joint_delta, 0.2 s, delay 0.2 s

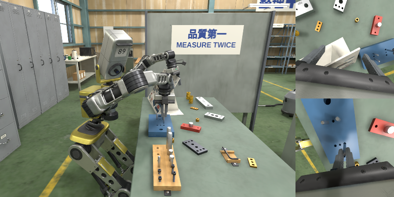R joints 123 18 -105 102 -60 81 -25, 374 -22 100, 0 0 -100, 97 22 0, 8. L joints 148 57 -119 107 -64 87 28, 415 253 210, 28 -9 -95, -30 -96 1, 110. Torso joints 238. Base. Camera 514 -1013 509, -22 93 -30, 97 23 0

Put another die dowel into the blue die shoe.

R489497492502490493503492 B500500500
